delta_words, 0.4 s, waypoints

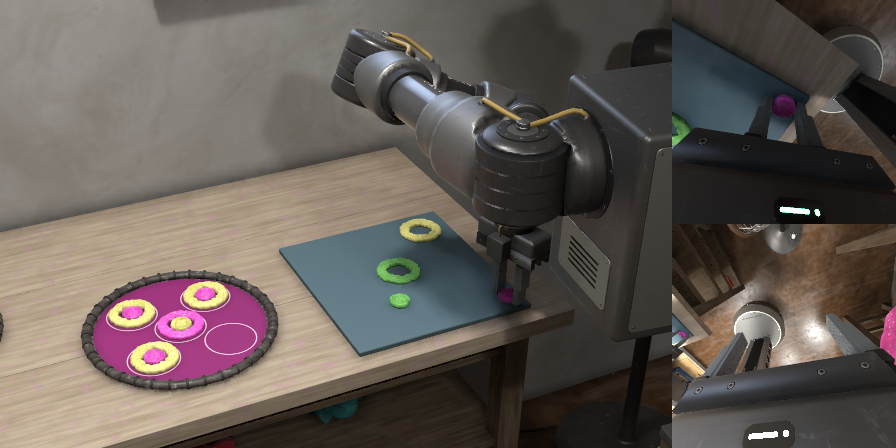R 708 683 1657, 0 100 0, 96 0 29, 110. L 267 985 1437, 0 100 0, 66 0 -76, 31. Camera 1010, 0 51 86, 100 1 0

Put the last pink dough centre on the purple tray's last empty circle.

R right 0 tipaway 0 L left 49 up 25 near 11 cw 3 close 1
